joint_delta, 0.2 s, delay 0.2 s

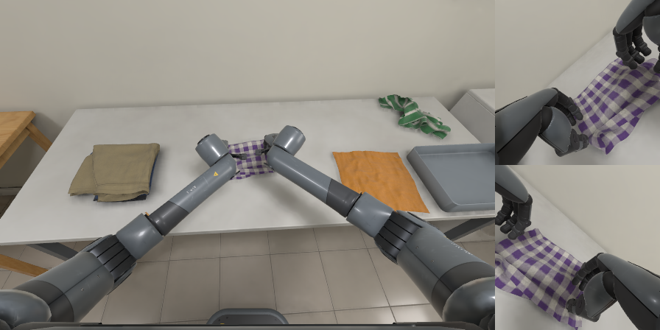R joints 36 25 -49 77 17 -54 46, 669 -86 873, 3 1 -100, 99 15 3, 26, tips 17 26 123, 25 68 125, 6 68 124, -14 68 121. L joints 27 17 -41 80 1 -64 52, 641 90 871, 3 2 -100, -100 -5 -3, 27, tips 17 -25 124, 25 -68 124, 6 -68 124, -14 -68 121. Torso joints 756. Base. Head 0 52. Camera 127 0 1504, 62 0 -79, 0 -100 0

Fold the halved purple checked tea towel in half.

R505514519474516512492500t500500500i500500500m500501500r500500500 L560460487411520532484501t500500500i500500500m500500500r500499500 B480500523 E499500
